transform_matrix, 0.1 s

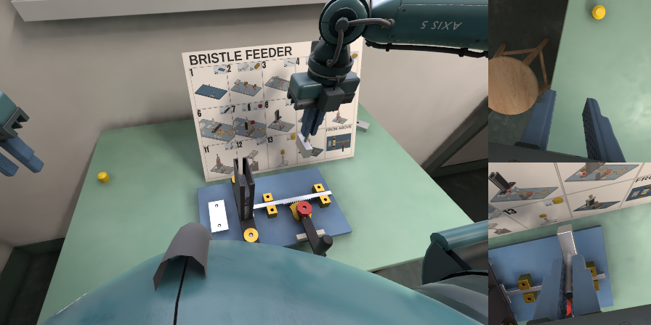R 417 -227 952, 0 0 -100, 1 -100 0, 7. L 401 300 983, 0 0 -100, 0 -100 0, 29. Base. Head -12 50. Camera 105 -17 1256, 63 -13 -77, -21 -98 0
right matrix: 1.000 0.007 0.000 0.417 0.007 -1.000 0.001 -0.227 0.000 -0.001 -1.000 0.952; gripper: 0.007
left matrix: 1.000 -0.003 -0.001 0.401 -0.003 -1.000 0.003 0.300 -0.001 -0.003 -1.000 0.983; gripper: 0.029
base: 0.000 0.000 0.000
head: -0.210 0.871

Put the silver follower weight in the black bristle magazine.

right matrix: 1.000 0.007 0.000 0.404 0.007 -1.000 0.000 -0.204 0.000 0.000 -1.000 0.979; gripper: 0.000
left matrix: 1.000 -0.003 0.000 0.400 -0.003 -1.000 0.002 0.300 0.000 -0.002 -1.000 0.983
